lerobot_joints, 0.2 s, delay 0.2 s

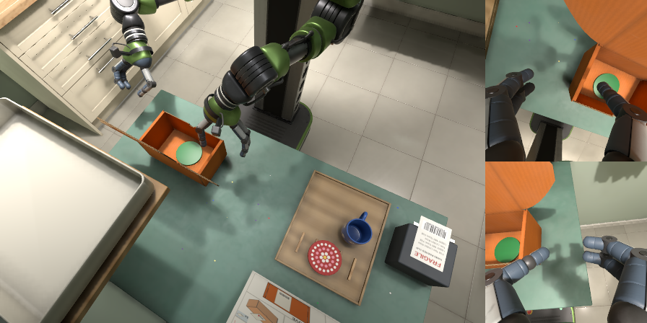R joints 21 -16 116 53 -78 52, 501 -255 151, 71 -2 -70, -3 -100 0, 45, tips 0 -32 129, 12 31 131, -12 30 130. L joints -12 -1 111 28 -75 113, 532 96 156, 32 9 -94, 28 -96 1, 97, tips 0 57 145, 12 -56 147, -12 -57 147. Torso joints 718. Base. Camera 765 316 753, -33 -23 -91, -48 88 -5
{"right_j1.pos": 21.0, "right_j2.pos": -16.0, "right_j3.pos": 115.6, "right_j4.pos": 53.4, "right_j5.pos": -78.0, "right_j6.pos": 52.1, "right_grip.pos": 36, "right_thumb_x.pos": 0.0, "right_thumb_y.pos": -31.7, "right_thumb_z.pos": 129.5, "right_index_x.pos": 11.5, "right_index_y.pos": 30.7, "right_index_z.pos": 130.8, "right_middle_x.pos": -11.5, "right_middle_y.pos": 30.1, "right_middle_z.pos": 130.4, "left_j1.pos": -12.0, "left_j2.pos": -0.7, "left_j3.pos": 110.8, "left_j4.pos": 27.6, "left_j5.pos": -75.3, "left_j6.pos": 112.8, "left_grip.pos": 77, "left_thumb_x.pos": 0.0, "left_thumb_y.pos": 57.5, "left_thumb_z.pos": 145.2, "left_index_x.pos": 11.5, "left_index_y.pos": -56.2, "left_index_z.pos": 146.7, "left_middle_x.pos": -11.5, "left_middle_y.pos": -56.7, "left_middle_z.pos": 146.5, "t1.pos": 717.9, "forward.pos": 0.0, "left.pos": 0.0, "turn_left.pos": 0.0}

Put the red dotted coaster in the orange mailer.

{"right_j1.pos": 20.9, "right_j2.pos": -15.9, "right_j3.pos": 115.5, "right_j4.pos": 53.3, "right_j5.pos": -77.9, "right_j6.pos": 52.2, "right_grip.pos": 36, "right_thumb_x.pos": 0.0, "right_thumb_y.pos": -31.7, "right_thumb_z.pos": 129.4, "right_index_x.pos": 11.5, "right_index_y.pos": 30.8, "right_index_z.pos": 130.7, "right_middle_x.pos": -11.5, "right_middle_y.pos": 30.8, "right_middle_z.pos": 130.3, "left_j1.pos": 1.9, "left_j2.pos": -1.8, "left_j3.pos": 110.5, "left_j4.pos": 28.0, "left_j5.pos": -70.0, "left_j6.pos": 117.1, "left_grip.pos": 77, "left_thumb_x.pos": 0.0, "left_thumb_y.pos": 58.2, "left_thumb_z.pos": 145.1, "left_index_x.pos": 11.5, "left_index_y.pos": -55.7, "left_index_z.pos": 146.6, "left_middle_x.pos": -11.5, "left_middle_y.pos": -57.1, "left_middle_z.pos": 146.7, "t1.pos": 717.9, "forward.pos": 0.1, "left.pos": 0.0, "turn_left.pos": 0.0}
